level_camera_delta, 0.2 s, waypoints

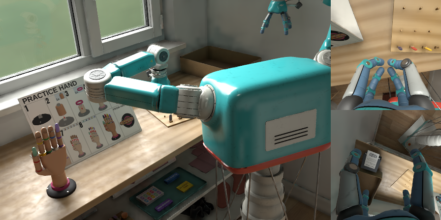R 468 469 1643, 0 100 0, -94 0 -35, 126, tips 0 -73 123, 72 0 123, 0 72 123, -72 0 123. L -61 678 1374, -1 100 0, 24 1 97, 15, tips 0 14 123, 14 0 123, 0 -14 123, -14 0 123. Base. Camera 797, -3 46 89, 100 7 0

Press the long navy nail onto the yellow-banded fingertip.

R500500500 L532540536501503500499t500500500i500500500m500500500r500500500 B500500500
